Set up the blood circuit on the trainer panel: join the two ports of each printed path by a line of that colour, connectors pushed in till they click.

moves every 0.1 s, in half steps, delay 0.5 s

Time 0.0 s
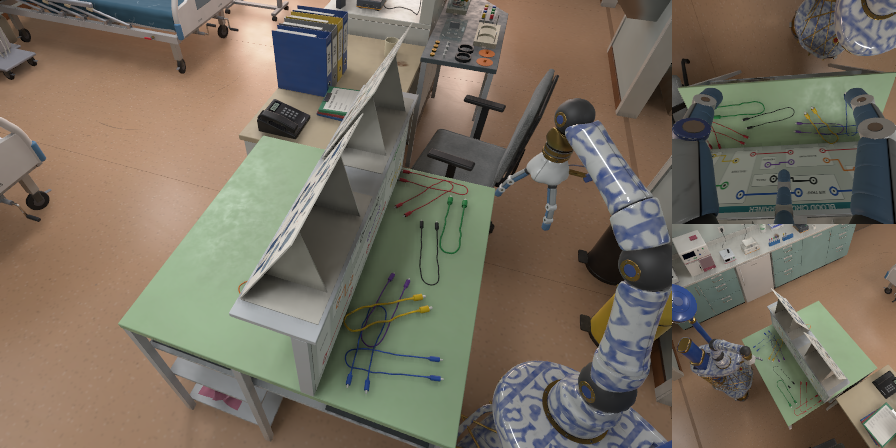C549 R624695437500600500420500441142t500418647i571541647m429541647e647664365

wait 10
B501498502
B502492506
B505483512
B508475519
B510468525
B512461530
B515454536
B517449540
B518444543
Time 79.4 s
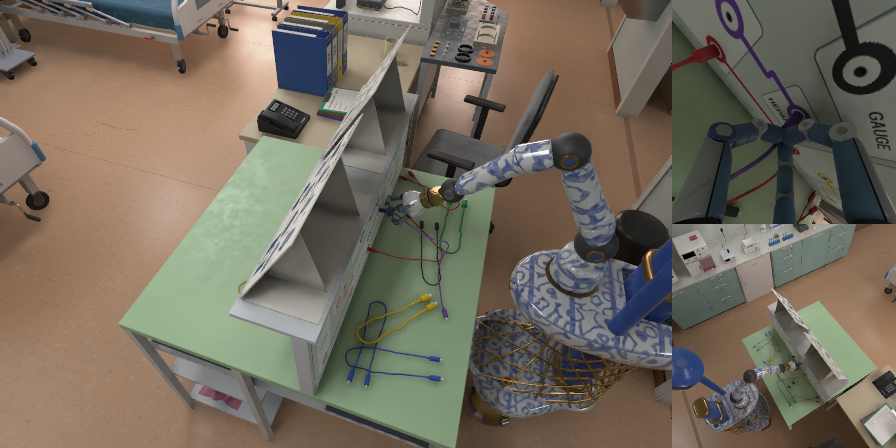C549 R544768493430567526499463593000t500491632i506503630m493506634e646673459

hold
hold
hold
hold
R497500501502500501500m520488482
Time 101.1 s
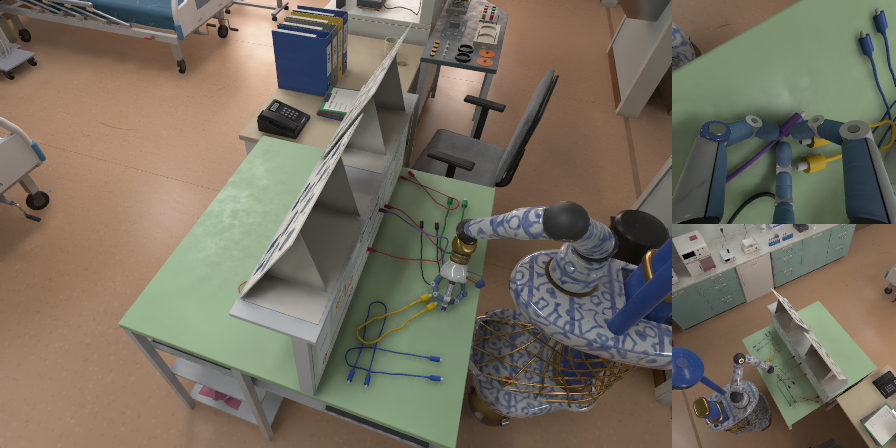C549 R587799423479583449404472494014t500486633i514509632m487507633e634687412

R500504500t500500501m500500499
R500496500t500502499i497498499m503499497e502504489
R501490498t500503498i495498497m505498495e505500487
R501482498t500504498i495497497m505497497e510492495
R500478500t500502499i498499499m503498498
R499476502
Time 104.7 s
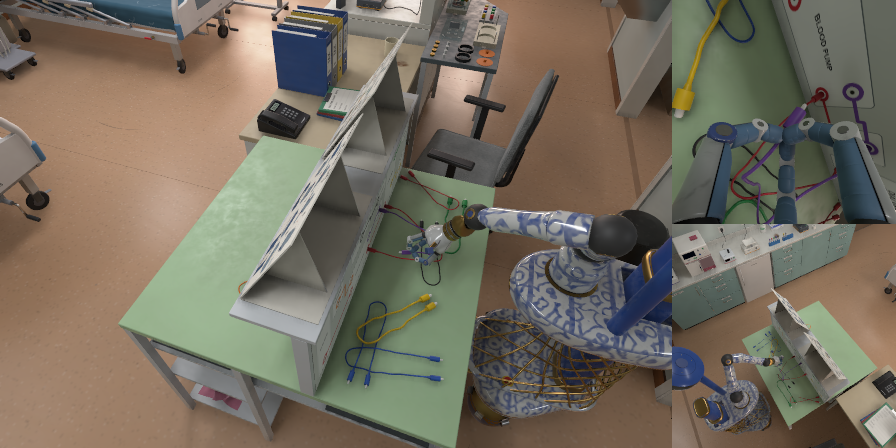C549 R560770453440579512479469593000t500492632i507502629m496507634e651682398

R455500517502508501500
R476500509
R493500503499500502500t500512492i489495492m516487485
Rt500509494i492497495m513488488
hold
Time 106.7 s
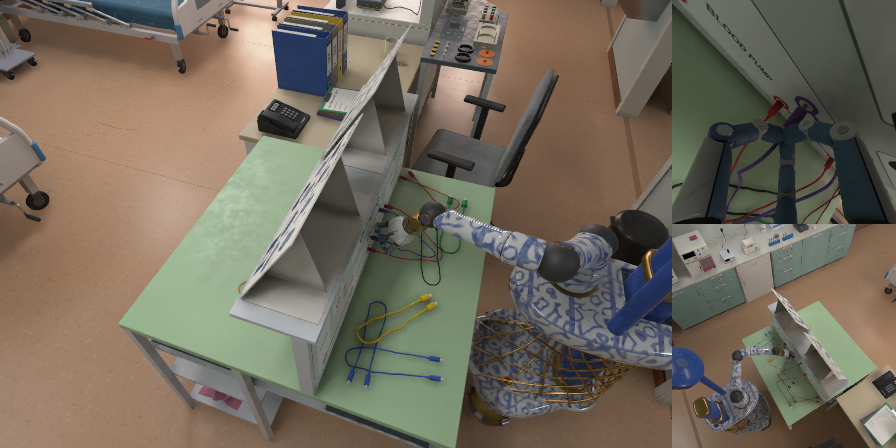C549 R537769464452582530508470595000t500492632i507502630m496507634e630704396

hold
hold
hold
hold
R497500501501498505500
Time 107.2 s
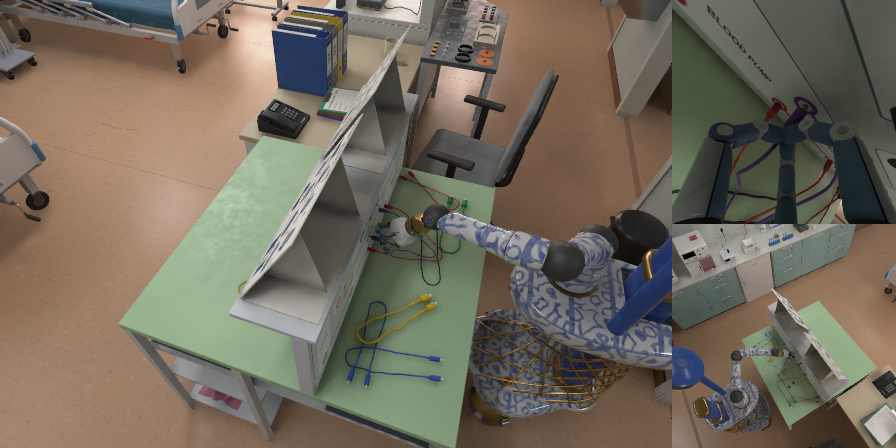C549 R537770464448580530508469595000t500492632i507502630m496507634e632702396

R499500502505498515500
R499500502507498520500
R498500503508496521500
R497500505507498516500
R494500506
R490500505
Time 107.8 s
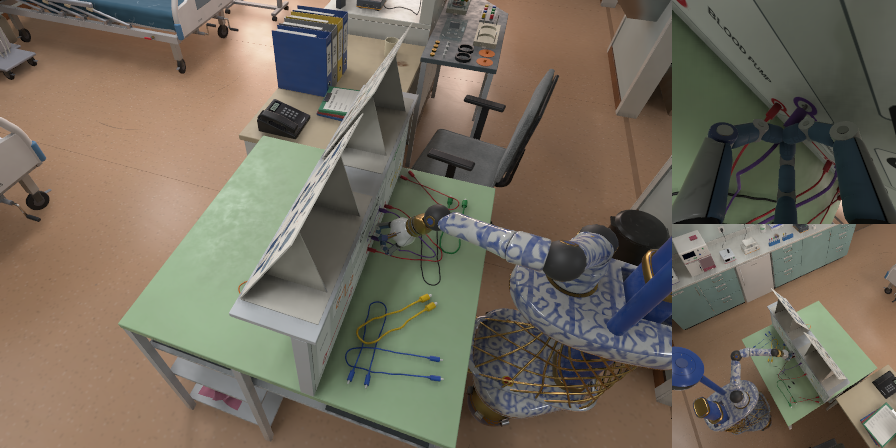C549 R537770464443576531509468594000t500492632i507502630m496507634e633701395

R487500506
R483500506
R480502507
R478502510
R475502511
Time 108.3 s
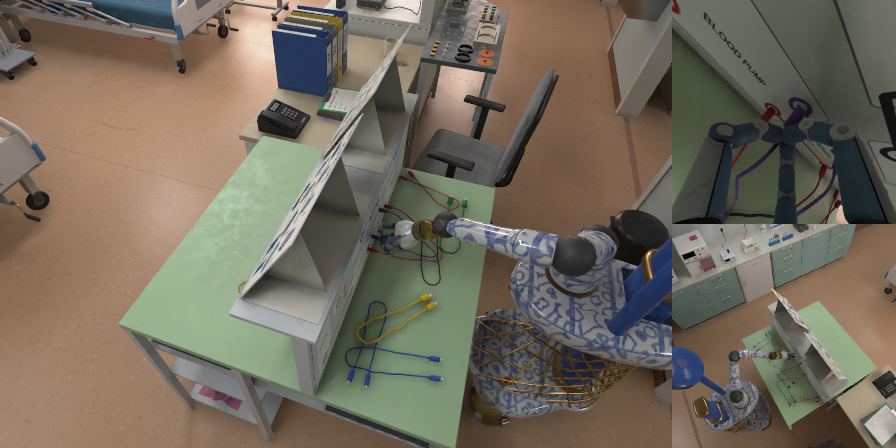C549 R537769464435568533511465593000t500492632i507502630m496507634e635697396

R472500511
R471498510i488495492
R497502501500500500500
R504504500
R505500499500500500500i486495490
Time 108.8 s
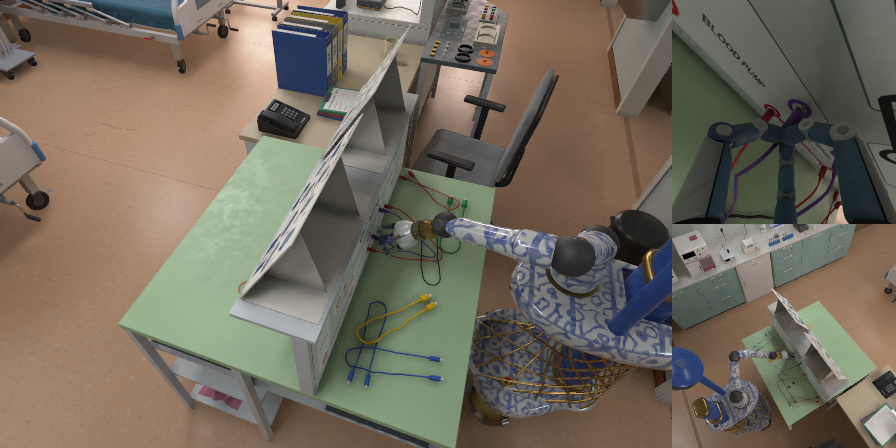C549 R536769465435568533511465593000t500491633i506502628m495507634e635698396

Ri485495490
R500500500
hold
Rm515486482
R502498501t500509494i489498493m511488486
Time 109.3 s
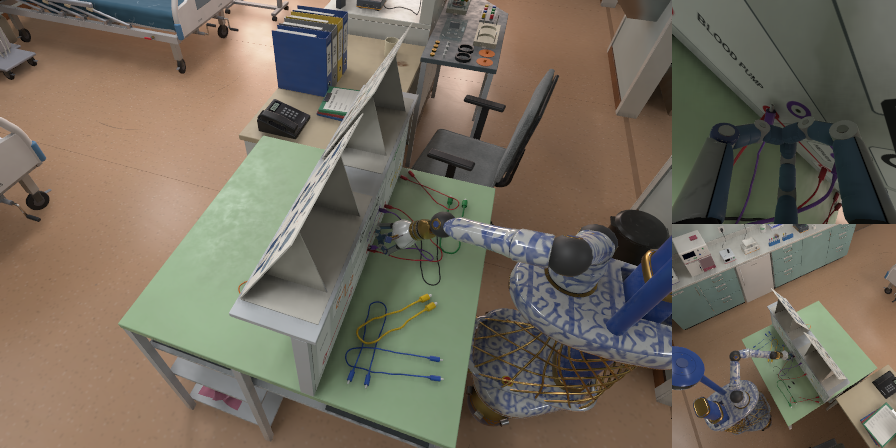C549 R535770465435568533511465593000t500494631i508501629m499506634e634698396

R508498498t500505497i494501497m506491492
R513498494499500497500t500500499i499504501m500494496
R516498493496502491500t500499500i500505502m500494497
R515500495496502488500m500494497
R508500498498502492500t500501499i499504500
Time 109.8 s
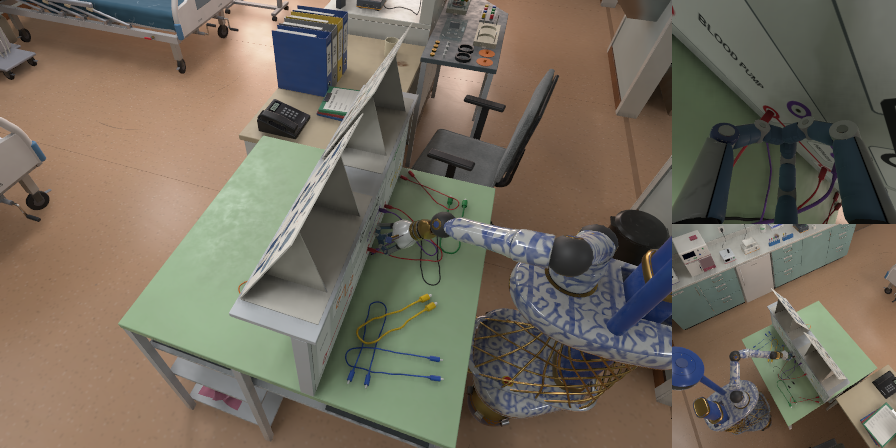C549 R535770465435568533511465593000t500494631i508501629m499506634e634698396

R503500499
hold
hold
R507500497498494499500i499500500
R514502492498488499500t500497500i501502500m497500498
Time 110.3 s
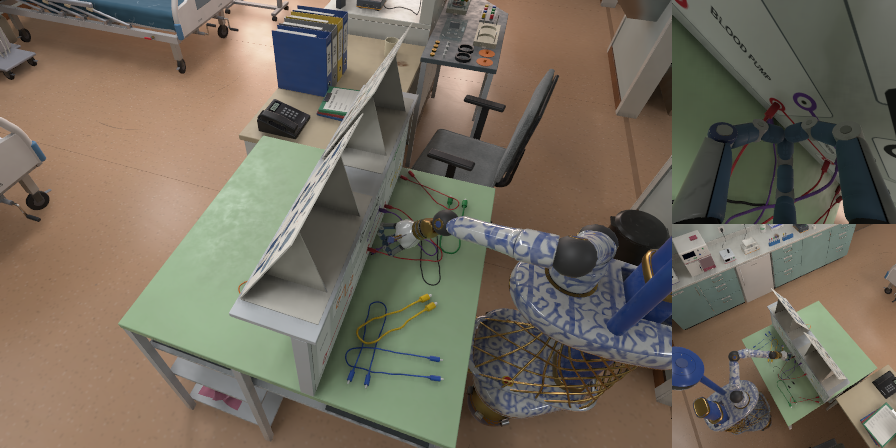C549 R539770464439573532510467594000t500492632i509505631m496504633e636697395

R517502491500484500500t500490501i506504502m490504500
R519502488501482498500t500488501i507505501m487506500
R523504486499478497500
R526504483498474496500
R533506480498470496500t500499500i502500500
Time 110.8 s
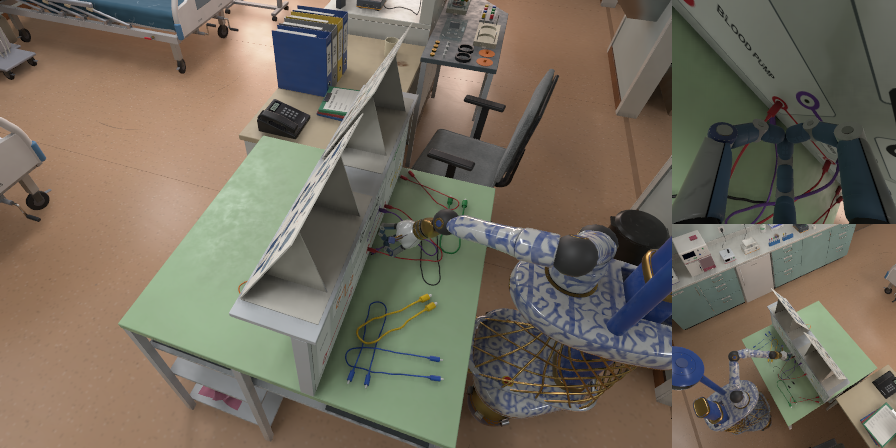C549 R540770463439574529506467594001t500491632i510506631m496504633e637695396

R539508474500464496500m499500500e519466527
R545508471500456496500t500501500
R551508470499452495500
R552508468500450493500m501500500
R553510466501448494500
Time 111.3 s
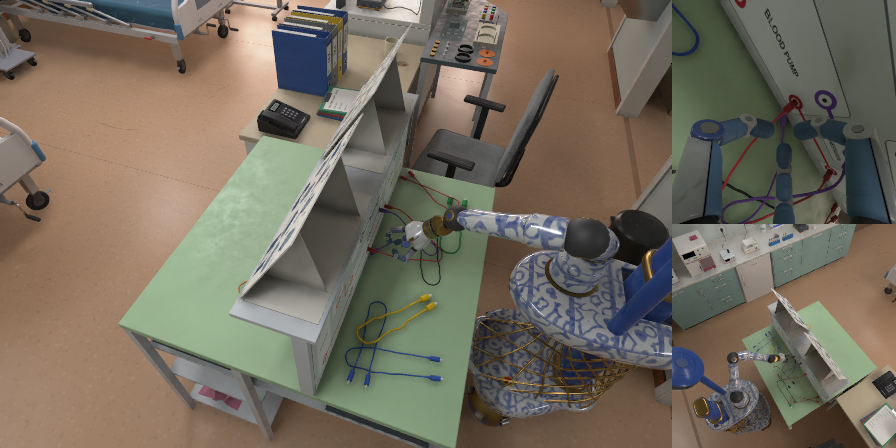C549 R546771459436575517486468594023t500480633i516511632m483510633e641688401

R553510466501448494500
R553510466501448494500
R553510466501448494500
R551510465502448492500e500492523
R551510465502446492500
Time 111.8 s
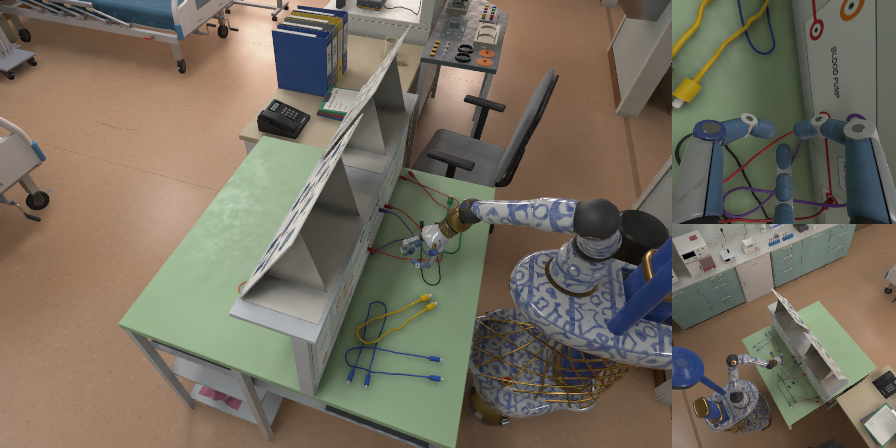C549 R559773449438577489447468579023t500480633i517510632m483510633e646680408

R551512465503446495500
R548520463503450495500
R544530466503452495500
R535546469503458495500
R523560474502468497500
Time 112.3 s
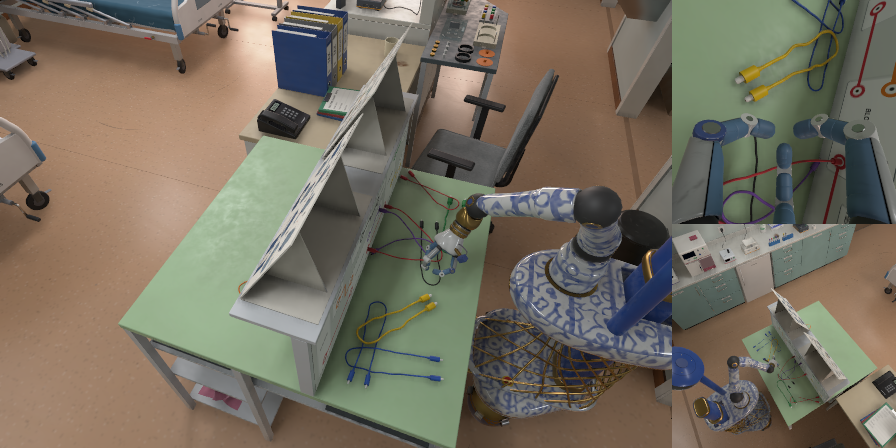C549 R574776439453580464415470543023t500481633i517510632m484510633e647676414

R512558479502478497500
R508546486501484498500
R504526493
hold
hold
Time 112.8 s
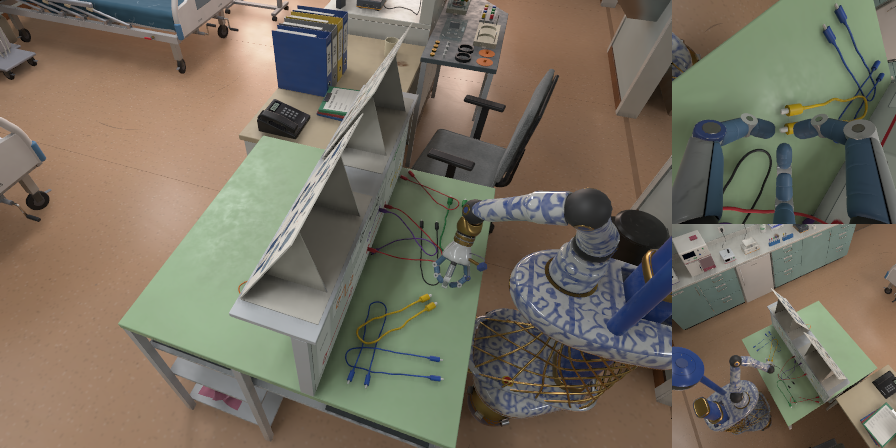C549 R586785429475583450404472502023t500481633i517510632m484510633e643678414

R500498500
hold
hold
R494484510502504501500t500498500i501500501m498501500
R485464521500508500500
R478450533500514500500i501500500e518476520
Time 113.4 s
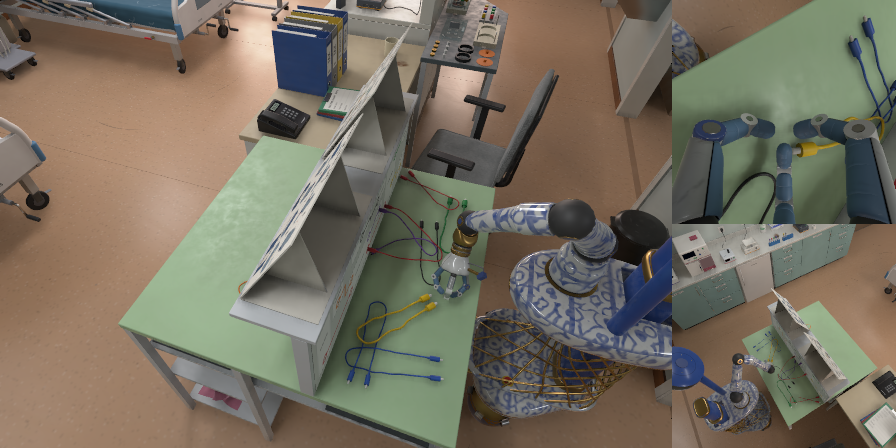C549 R588793426480583448404473493023t500481633i517510632m484510633e636685412

R472442544500522500500
R462450552499536502500
R455464555499546502500
R453482556499552502500
R454494554499554502500
R455500552499554502500
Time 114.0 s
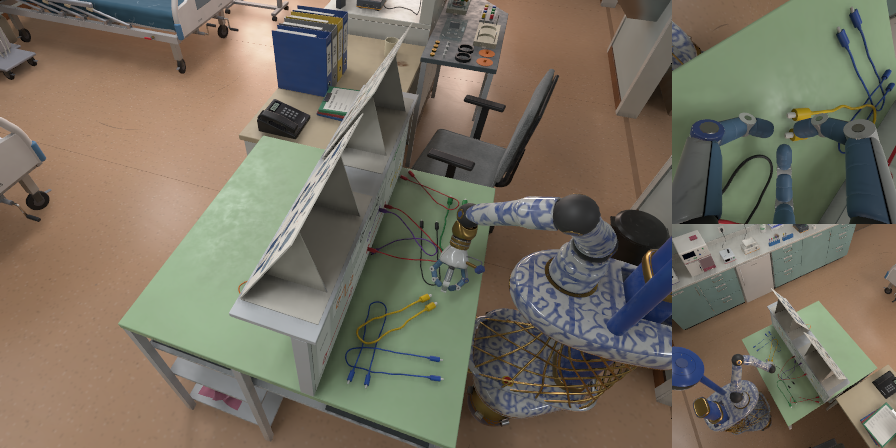C549 R585786431477583450404473499026t500479633i518510633m482511633e639681414

R453500551498554503500
R453500551500554504500
R453502551501554503500
R452514553501550503500
R451526555501542503500
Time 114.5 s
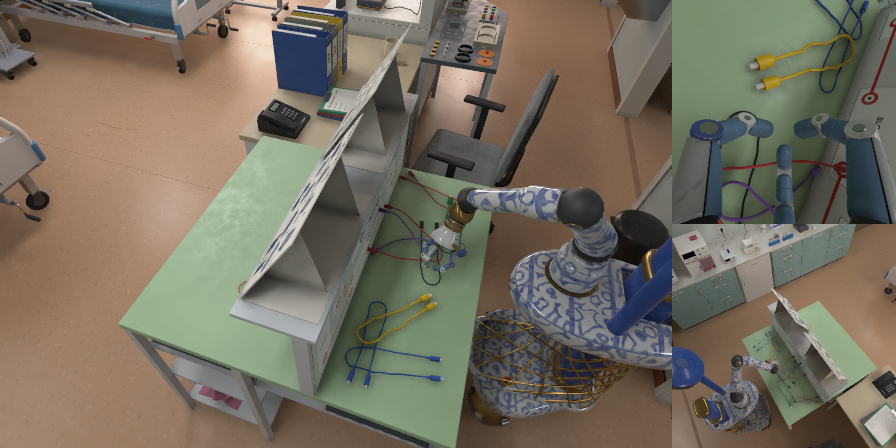C549 R572778446458583463412472539026t500479633i518510632m482511633e640680416

R457540549502528501500e457540509
R465546542502514501500
R472542539502506501500
R476536539502504501500
R482528538
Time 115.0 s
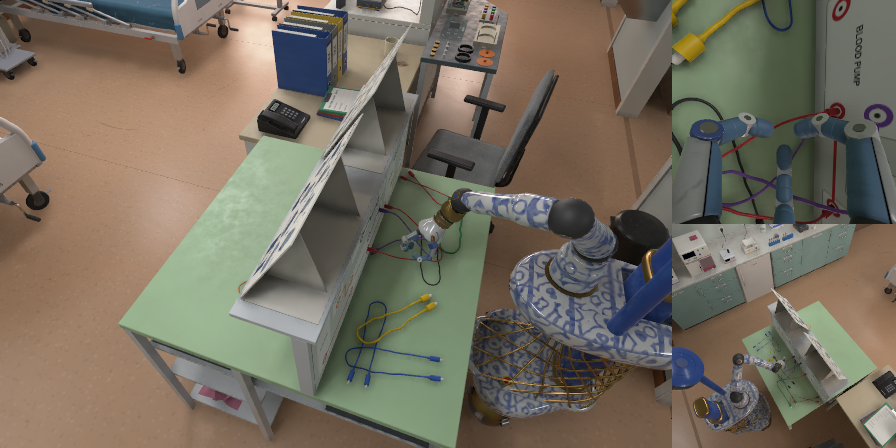C549 R559779461444582487442472577026t500479633i518510632m482511633e635686413

R483522536
R485516533
R488512528
R494508517
hold
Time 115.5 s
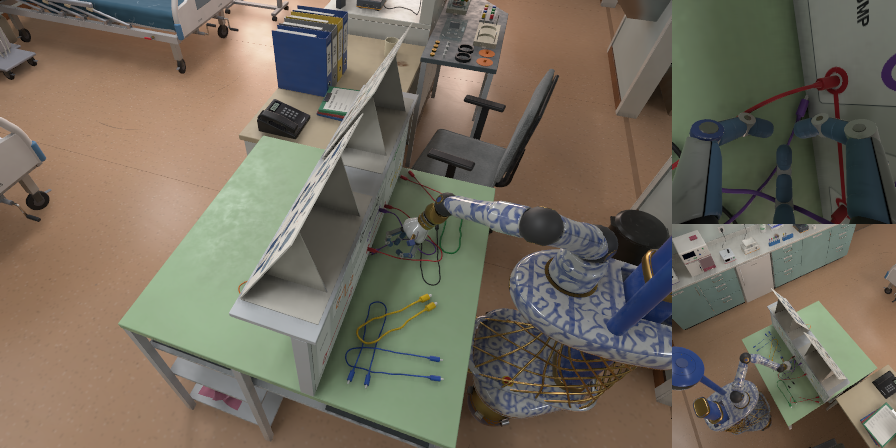C549 R548791474442582497454471584026t500479633i518510632m482511633e621698419

hold
hold
hold
hold
R500500504500496500500
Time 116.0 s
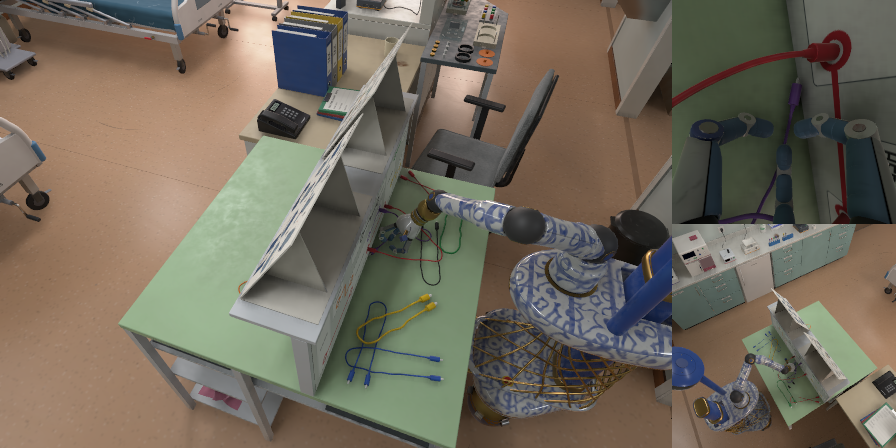C549 R545794481442581497454471584026t500479633i518510632m482511633e618702423

R499502509500492500500
R500502512500492500500
R498502511500492500500
R498502511500490500500
R500502512500490500500
R498502511498490499500
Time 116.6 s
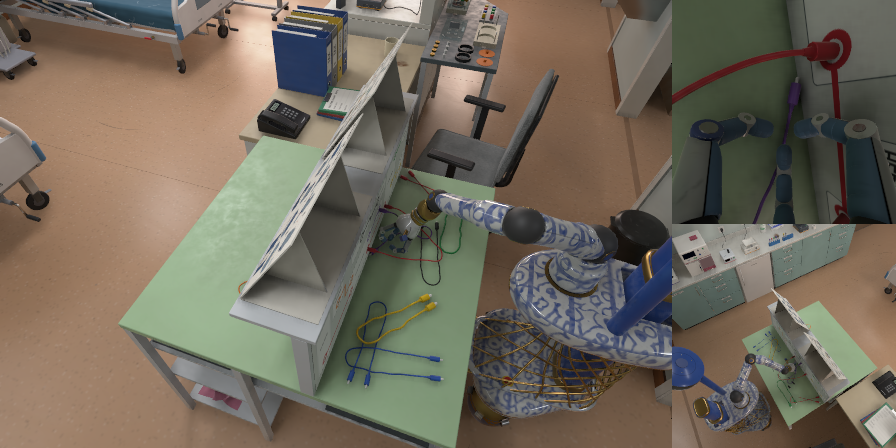C549 R545794482442581496453471583026t500479633i518510632m482511633e617703425

R498504511498490499500
R500504512500492500500
R499502509500492500500e490516508
R498502511498490499500e488522509
R498504511498490499500e489520510
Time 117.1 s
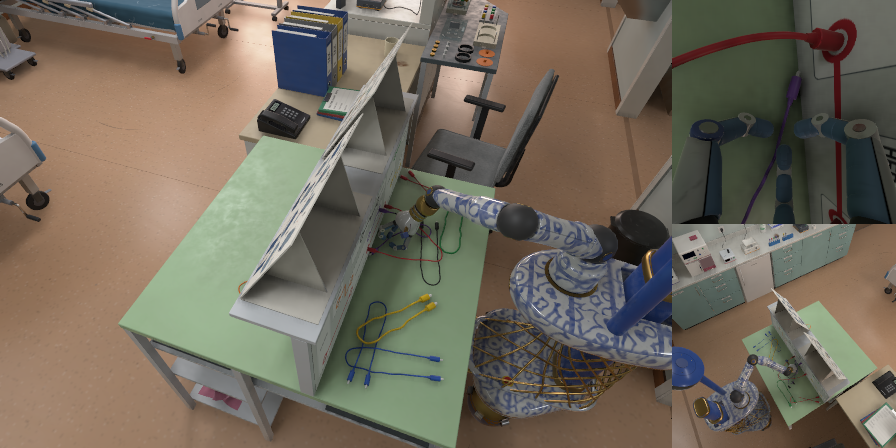C549 R545795484442581492447470579026t500479633i518510632m482511633e616704428

R499506509
R500506504500496500500
R499506502
R500506500
R500506500
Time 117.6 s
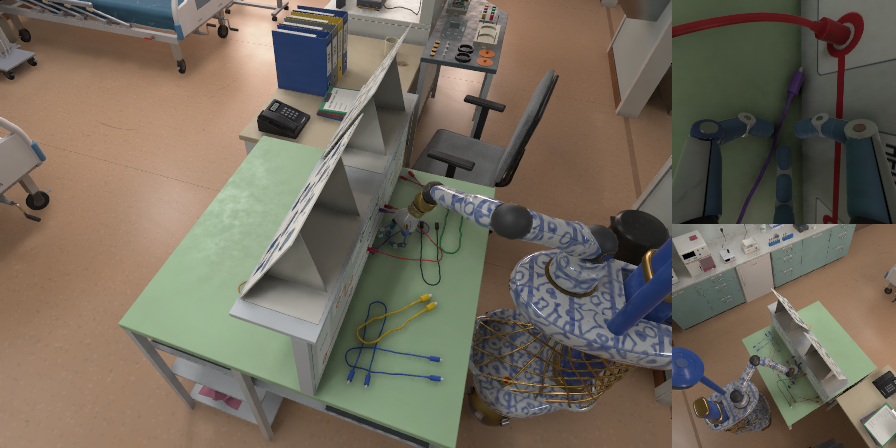C549 R544796487444582486440471574026t500479633i518510632m482511633e613708431

R500506500
R500506500
R500504500
R499504502
R499506502
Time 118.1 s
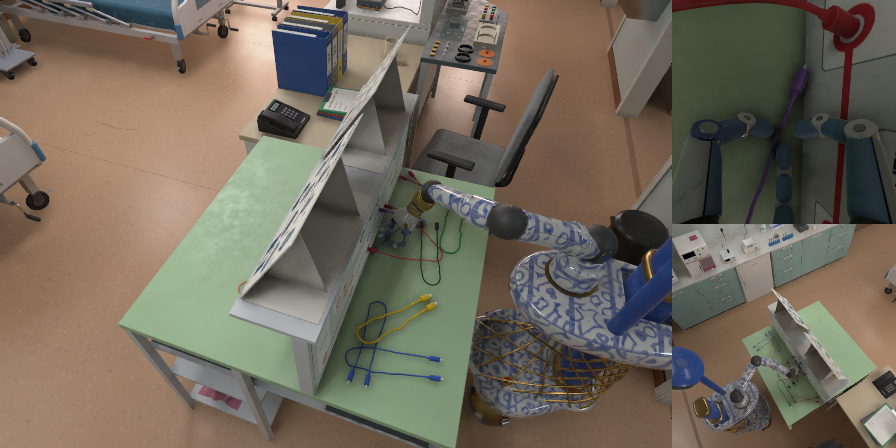C549 R544797488444582485437471572026t500479633i518510632m482511633e612710433

R500500500
hold
hold
hold
hold
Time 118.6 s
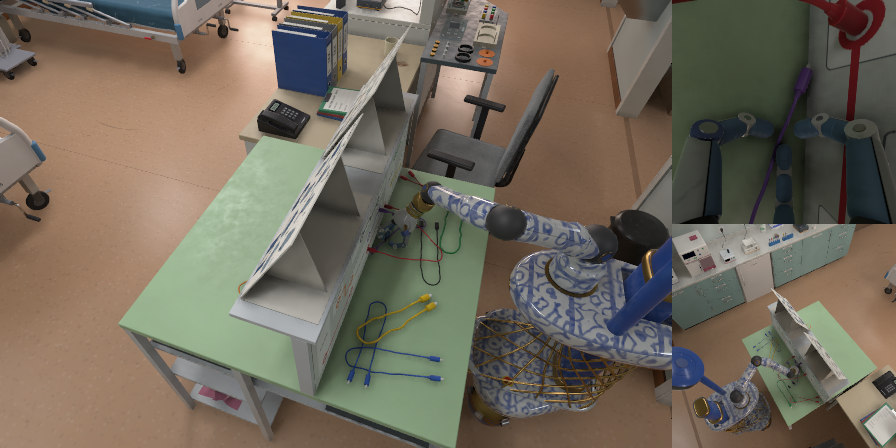C549 R544799488444582485437471572026t500479633i518510632m482511633e612711433

hold
R500502500t500502500i499500500m501499500
R500504500t500506500i496498500m505497500
R500506500
R500508500t500505500i496498500m505497500
Rt500504500i496498500m505497499
R499506502t500503500i496498500m505497499
Rt500504500i496498500m505497500
Rt500504500i496497500m504498500
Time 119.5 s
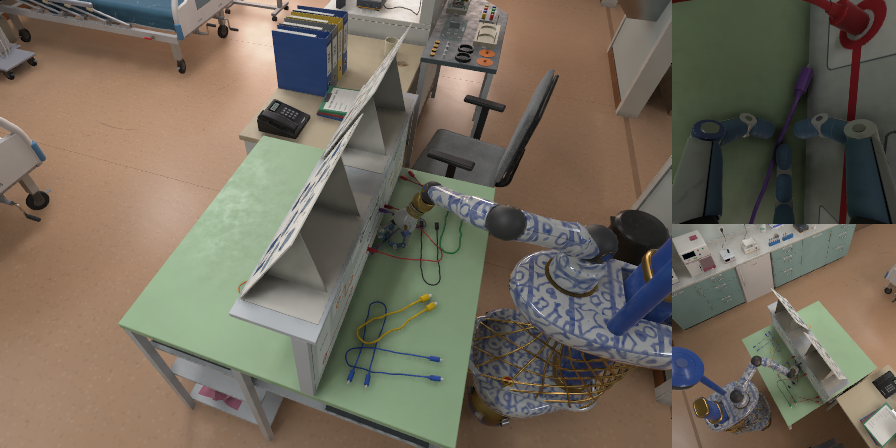C549 R544799488444582485437471572023t500481633i517510632m483510633e612711433

R499498502i496497500m504498500
R499490502t500504501i496497500m504497500
R500482500t500504500i496498500m504497500
R500478500t500505500i495498500m505497500
R500476500t500506499i495497499m506496498
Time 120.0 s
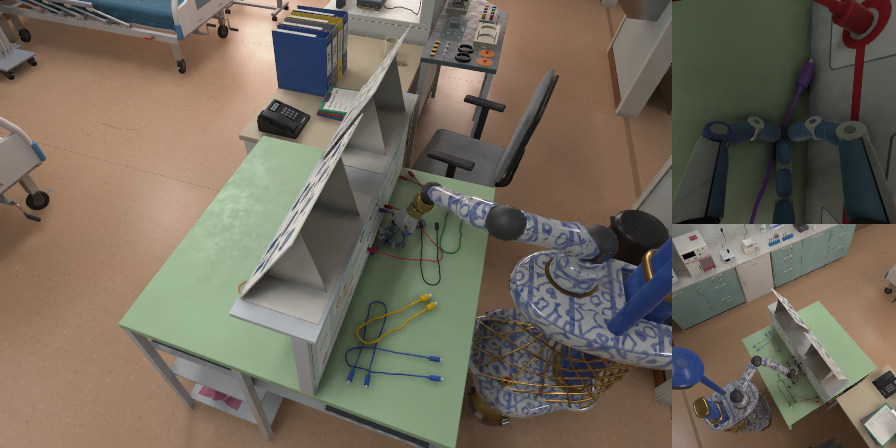C549 R544799488445582484437471572007t500489632i511506633m491505633e611711433

R500476500t500507499i494497499
R500482500t500503498i493496498m503498497
Rt500505496i495497496m506496495
Rt500507494i492495493m510493492
Rt500509493i490494491m511493491
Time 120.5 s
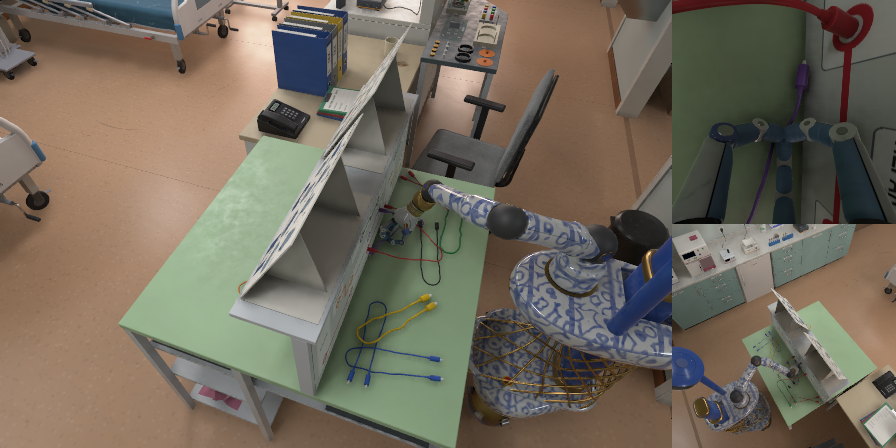C549 R544796488444582485437471572000t500492634i507504634m493504635e612710433

Rt500509494
R501500498500502500500t500510493i490494491m512492490
R509498489500506500500t500511492i489493490m514491489
R519496481500512500500i488493490
R523496477500516500500
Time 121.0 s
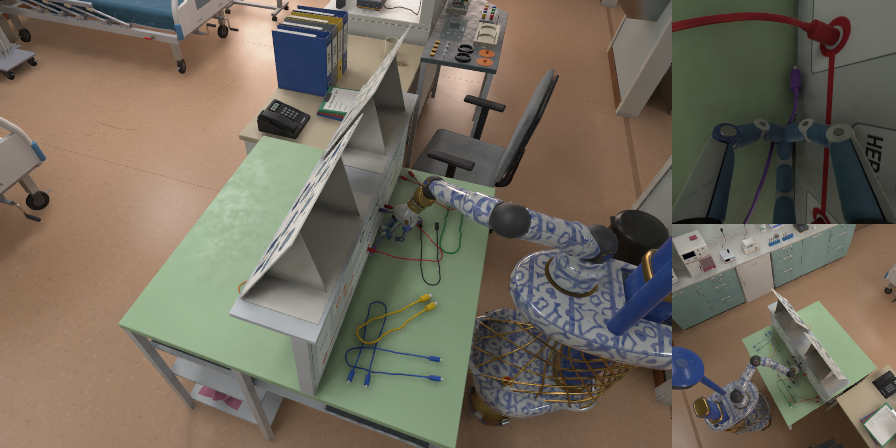C549 R544793488444582485437471572000t500493635i506504635m494505636e613708432

R525496473500518500500
R527494470499522497500
R528490468499524497500
R529488464501526498500
R528484461501528498500
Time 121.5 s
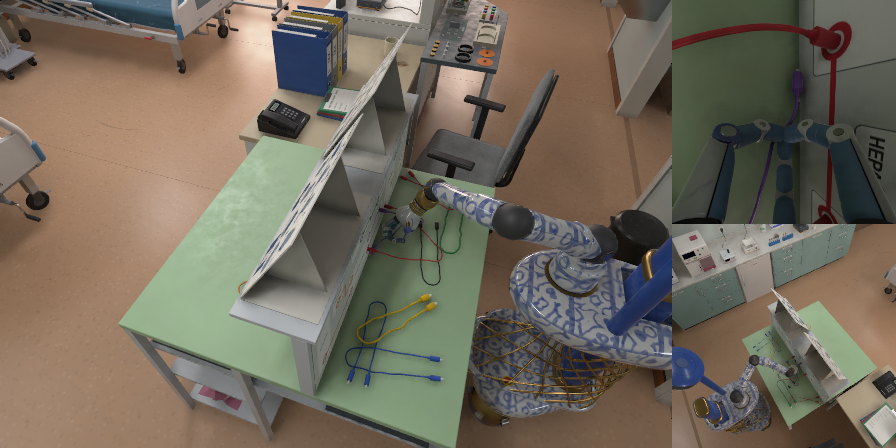C549 R546793486444582487441471575000t500493635i505503634m494505636e614706429

R528480456499530497500
R526474457498532499500
R520462458500530500500
R514450462501528498500
R506444462499526497500
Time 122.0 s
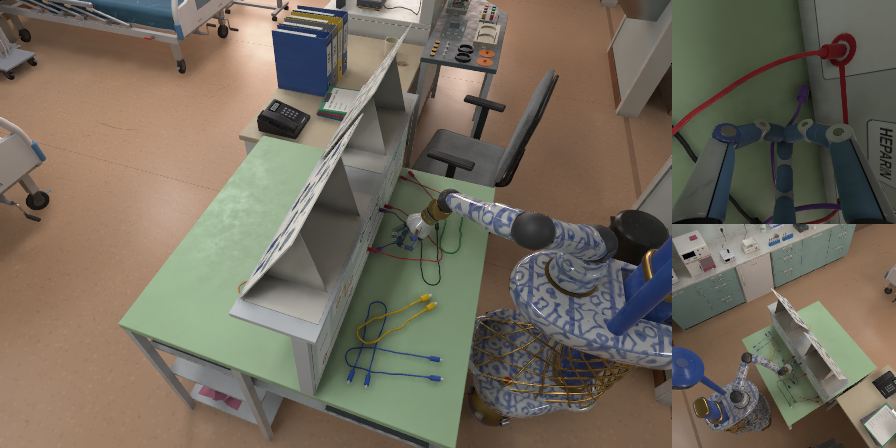C549 R554790478443582499458472586000t500493635i505503634m494505636e622700415

R497444458499522497500
R485458447500518500500
R475478436500516500500
R469500435500512500500
R465518437500508500500
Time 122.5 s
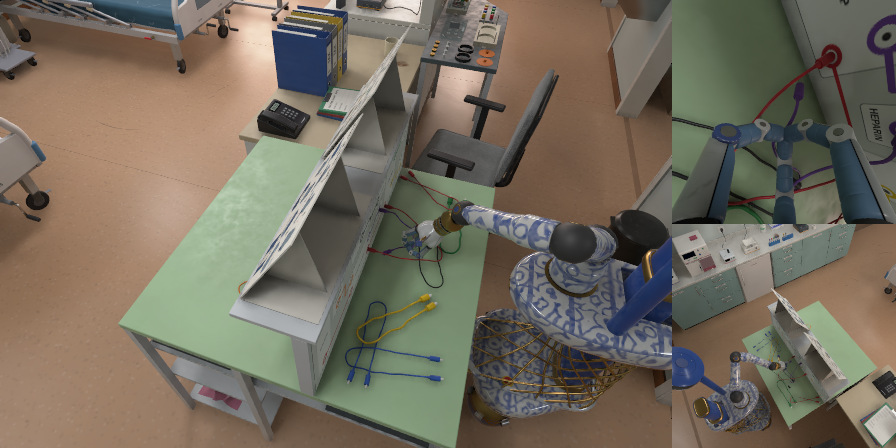C549 R561781467446583515484472595000t500493635i505503634m494505636e637691400

R473536449500506500500
R481552461500504500500
R494558475
R504558486
R516552489
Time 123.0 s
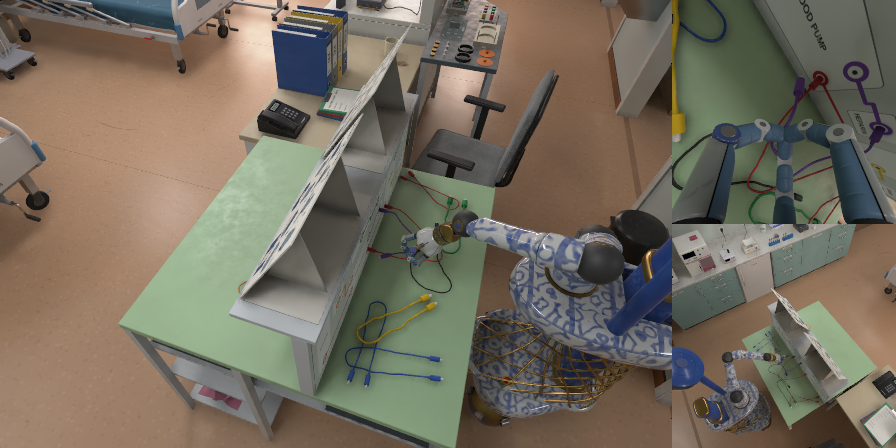C549 R556773452450583524499472596000t500493635i505503634m494505636e646695387

R525544489
R527536490500502500500
R526532492
R524530491
R521524492
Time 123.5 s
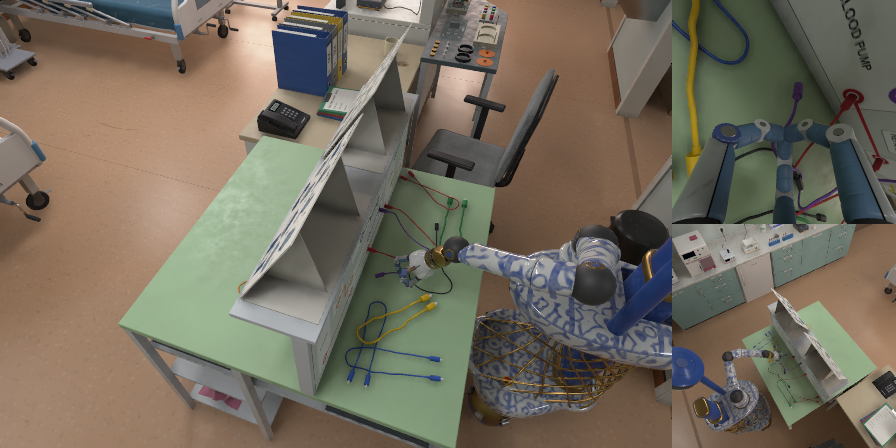C549 R552786442451583526503472596000t500493635i505503634m494505636e644705381

R512512496t500506494i494496493m508494491
Rt500496496i503501496m498500495
R502502501t500490498i509505498m492504497
Rt500489499i510505499m490504498
R500500500t500491501m489505501
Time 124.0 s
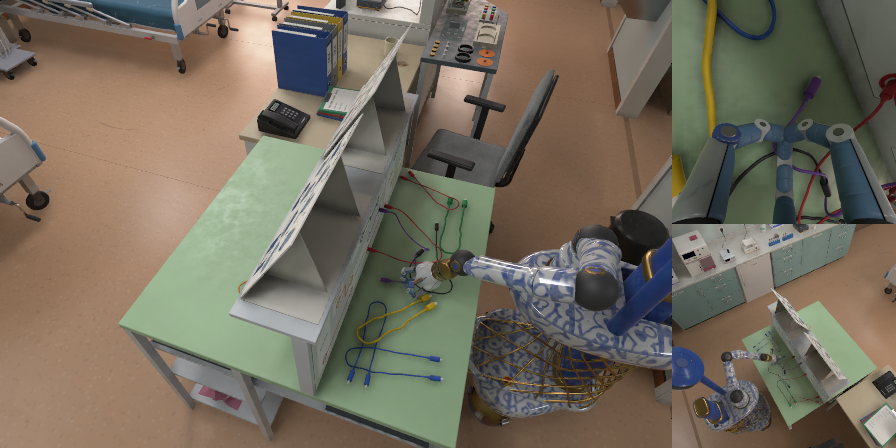C549 R559797440451583526504472596000t500493635i505503634m494505636e646707379

Rt500497500i504503501m490504502
Rm491503502
Rt500498500i502502501m490503502
Rt500495500i504503500m488504502
Ri504502500m488504502
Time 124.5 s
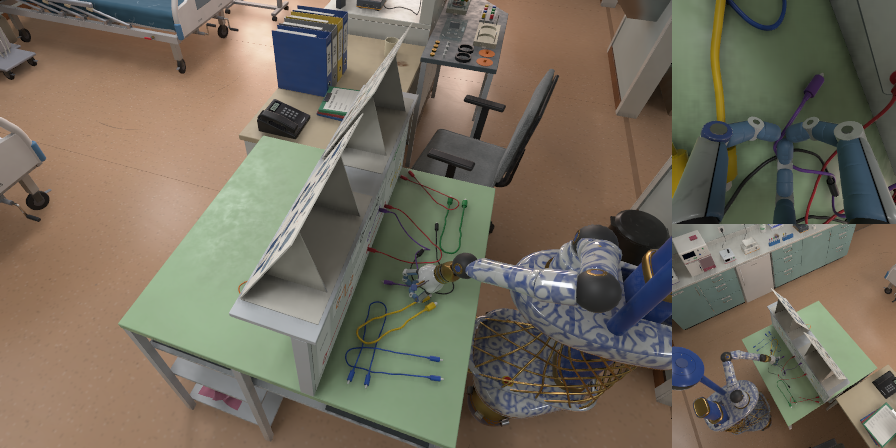C549 R561799439451583526503472596011t500485632i512506632m491507631e647707378

Rm489503503
hold
Rm493500503
hold
Rm494499503
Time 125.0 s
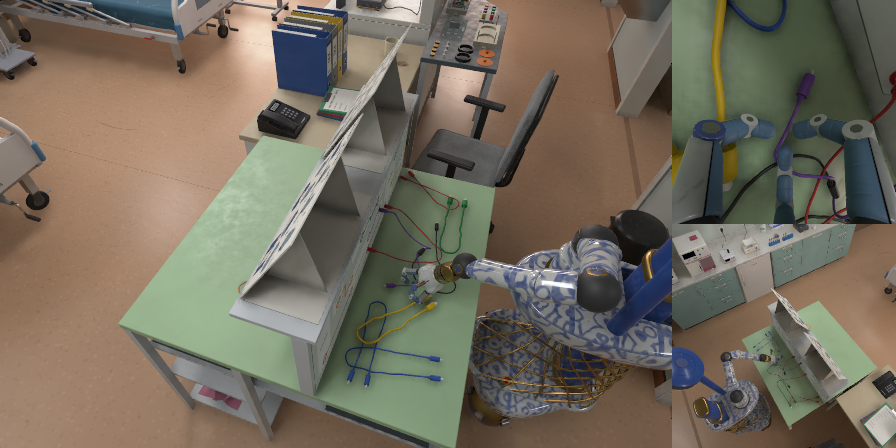C549 R561798439451583526503472596024t500480633i517510633m482511631e647707378

Rm495499503
R500500500
R500496500m496498503
R499490502
R500482500m497498502
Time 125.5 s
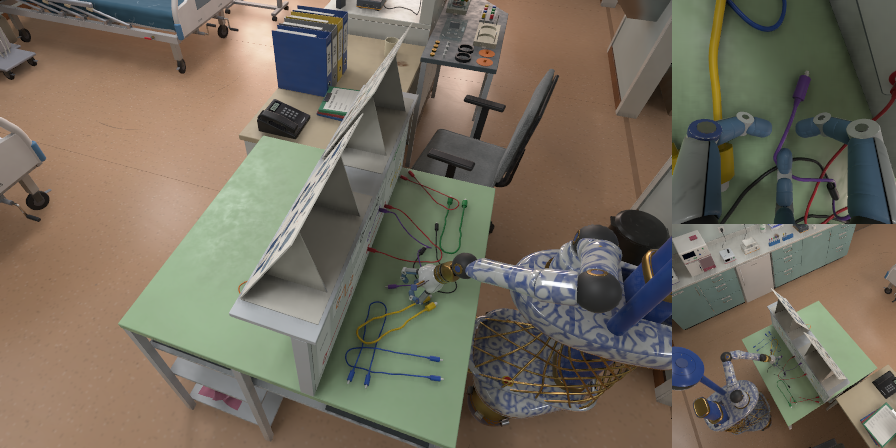C549 R561798439451583526503472596032t500477633i520511632m478514632e647707378

R503468499m499498500
R505452499m503500499
R507440497m505500498
R504440498m505501498
R501462498
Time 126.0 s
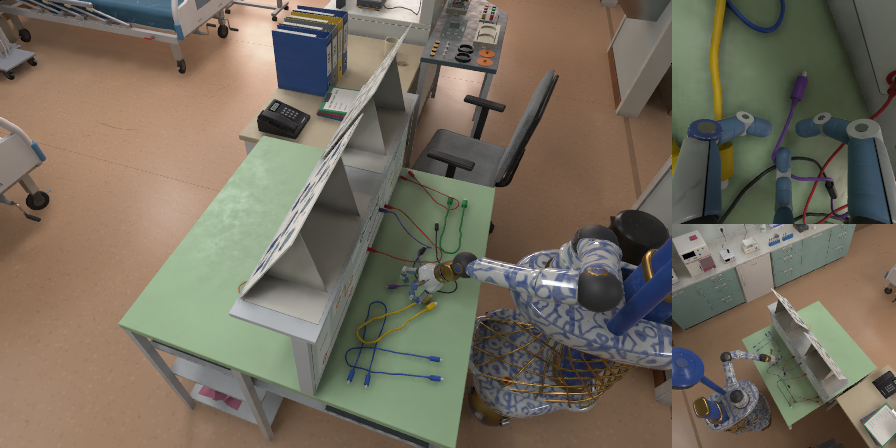C549 R561797439451583526503472596033t500477633i520511633m475512635e648706379

R500488500
hold
hold
R499500502500494500500t500504500i497498500m504498500
R495502504500486500500t500502499i497498499m503498498
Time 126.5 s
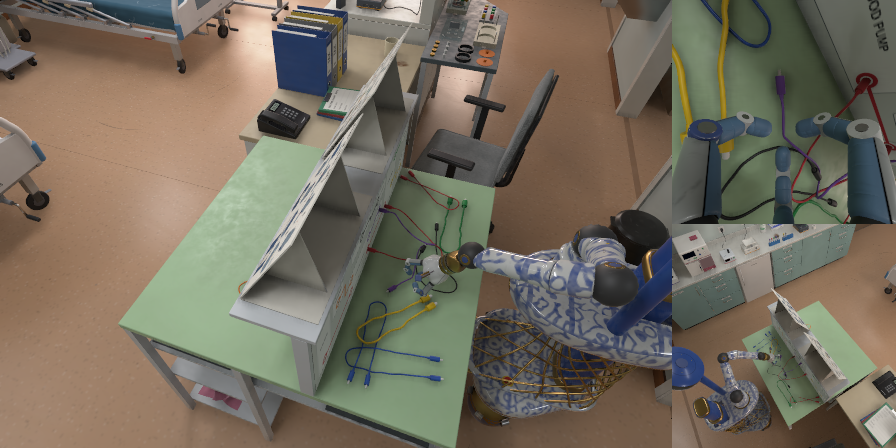C549 R562784438451583526503472596031t500477633i520511632m479511634e654700379

R493502508500480500500t500501500i498499500m502499500
R491504507498476499500t500500499i499499500m502499499
R490504508498470499500t500503499i496498498m505497498e479472539
R489504510500464500500t500499500i499500500m500499500e475478538
R489504510500462500500t500502499i496498498m503498498
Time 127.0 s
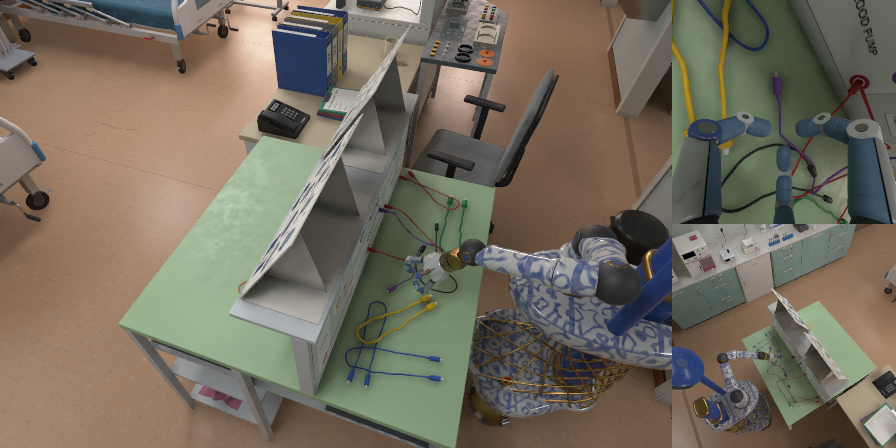C549 R562783438451583525501472596029t500477633i519511632m480512633e654699379

R488504512500462500500t500501501i501501501m498501501
R487504511500462500500t500502500i498499500m502499500
R487504511500462500500t500500501i502501501m498501501
R488508509498462499500t500500501m499501501
R488512509498462499500i502501501
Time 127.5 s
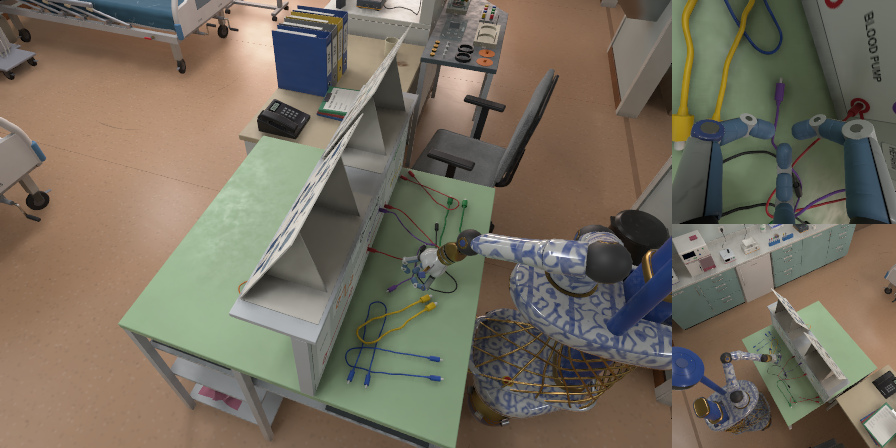C549 R559784440446584511477472593020t500480631i515509631m485509631e649692389

R487518506500462500500
R486522503500464500500
R487526502500468500500
R490528501499472502500
R494524499497478501500
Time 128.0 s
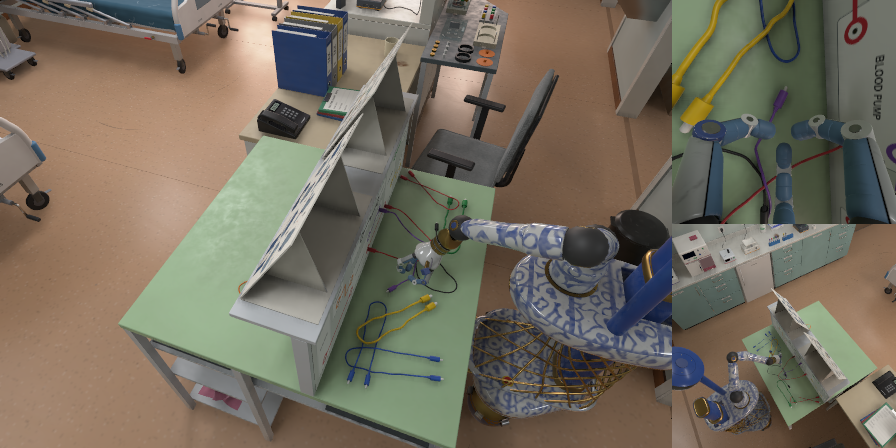C549 R556785442446584491445473579021t500481632i515509632m484509632e639691398

R496518500498484499500
R497510501
hold
hold
hold
